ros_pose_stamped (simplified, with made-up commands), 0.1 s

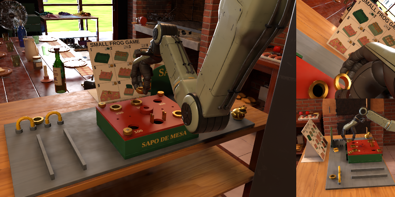R 667 42 144, 1 0 -100, 98 21 1, 36, tips 19 28 148, 31 83 150, 8 83 150, -13 52 67. Base. Camera -288 308 522, 88 -27 -39, -28 -96 3
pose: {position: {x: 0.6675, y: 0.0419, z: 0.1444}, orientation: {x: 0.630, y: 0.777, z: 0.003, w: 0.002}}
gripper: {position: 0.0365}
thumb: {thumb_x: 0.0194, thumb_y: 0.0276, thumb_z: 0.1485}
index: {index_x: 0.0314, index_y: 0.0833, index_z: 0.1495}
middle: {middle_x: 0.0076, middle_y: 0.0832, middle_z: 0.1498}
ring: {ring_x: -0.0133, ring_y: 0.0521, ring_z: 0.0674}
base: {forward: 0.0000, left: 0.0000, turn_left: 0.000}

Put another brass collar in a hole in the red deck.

pose: {position: {x: 0.6510, y: -0.0032, z: 0.1533}, orientation: {x: 0.571, y: 0.821, z: -0.001, w: 0.004}}
gripper: {position: 0.0216}
thumb: {thumb_x: 0.0214, thumb_y: 0.0513, thumb_z: 0.1426}
index: {index_x: 0.0299, index_y: 0.0725, index_z: 0.1469}
middle: {middle_x: 0.0074, middle_y: 0.0715, middle_z: 0.1461}
ring: {ring_x: -0.0133, ring_y: 0.0522, ring_z: 0.0674}
